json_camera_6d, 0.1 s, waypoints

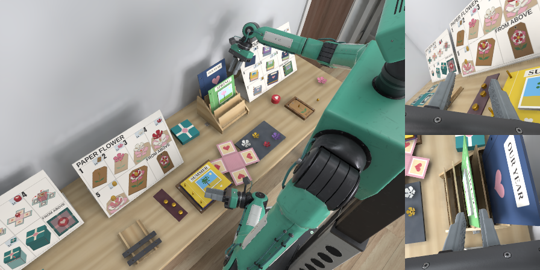R 152 -319 1498, -36 80 48, -68 -58 45, 21. L 24 239 1250, -98 -19 8, 11 -14 98, 50. Base. Camera 2068, 1 -59 -81
{"right": {"position": [0.152, -0.319, 1.498], "rotation": [-0.640, 0.165, -0.750, -0.680, -0.577, 0.453], "gripper": 0.021}, "left": {"position": [0.024, 0.239, 1.250], "rotation": [0.175, -0.972, -0.158, 0.111, -0.140, 0.984], "gripper": 0.050}, "base": [0.000, 0.000, 0.000]}

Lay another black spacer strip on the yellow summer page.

{"right": {"position": [0.152, -0.320, 1.497], "rotation": [-0.644, 0.165, -0.747, -0.678, -0.577, 0.457], "gripper": 0.021}, "left": {"position": [-0.027, 0.263, 1.229], "rotation": [-0.030, -0.936, -0.350, -0.004, -0.350, 0.937], "gripper": 0.050}, "base": [0.000, 0.000, 0.000]}
